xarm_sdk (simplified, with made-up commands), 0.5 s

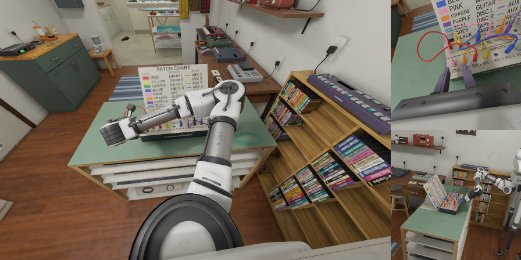R 707 195 905, 77 -4 -64, -5 -100 0, 29. Base. Camera 248 -10 1357, 66 -8 -75, -12 -99 0
arm.set_servo_cartesian([706.9, 195.1, 905.4, 179.8, -50.5, -2.8])
arm.set_gripper_position(222)
base.move(0.0, 0.0, 0.0)

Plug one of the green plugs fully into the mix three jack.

arm.set_servo_cartesian([713.8, 105.6, 999.5, 179.4, -30.3, -26.7])
arm.set_gripper_position(230)
